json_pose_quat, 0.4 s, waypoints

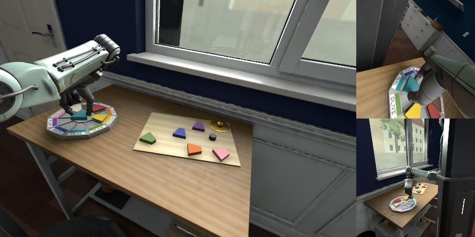R 175 290 92, 1 0 -100, -97 24 -1, 23, tips 20 27 148, 20 83 150, 8 54 76, -14 52 67. Camera 295 -327 440, 37 76 -54, 92 -37 10
{"arm": {"position": [0.175, 0.290, 0.092], "rotation": [0.002, -0.617, 0.787, -0.004], "gripper": 0.023, "thumb": [0.020, 0.027, 0.148], "index": [0.020, 0.083, 0.150], "middle": [0.008, 0.054, 0.076], "ring": [-0.014, 0.052, 0.067]}}

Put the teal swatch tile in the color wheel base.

{"arm": {"position": [0.160, 0.297, 0.092], "rotation": [-0.003, -0.651, 0.759, 0.000], "gripper": 0.008, "thumb": [0.020, 0.039, 0.146], "index": [0.021, 0.071, 0.147], "middle": [0.008, 0.053, 0.076]}}
